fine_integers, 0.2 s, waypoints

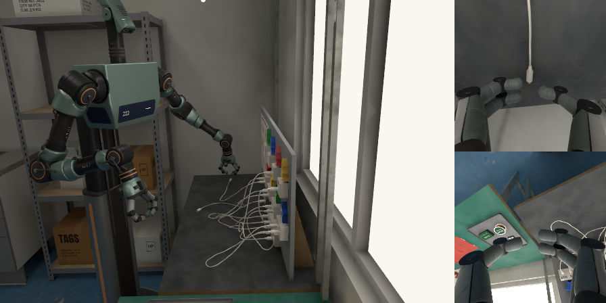R 333 -260 220, 37 0 -93, 0 100 -1, 22, tips 0 -20 129, 12 19 131, -12 19 131. L 216 687 47, -5 25 -97, -99 -17 0, 22, tips 0 20 130, 12 -19 131, -12 -19 131. Base. Camera 1029 -1083 740, -41 87 -27, 91 41 -3
33275,-26048,21965,-20,27574,-71,2214,0,-1992,12948,1151,1941,13058,-1152,1923,13081,21632,68714,4715,-22642,19066,2994,2210,0,2027,12981,1152,-1874,13071,-1151,-1912,13114,0,0,0

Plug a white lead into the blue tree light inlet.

33281,-26041,21962,-15,27579,-47,2227,0,-1983,12908,1151,1918,13046,-1152,1915,13089,21697,68699,4561,-22641,19070,2994,2213,0,2023,13008,1152,-1855,13066,-1152,-1944,13105,15,6,0
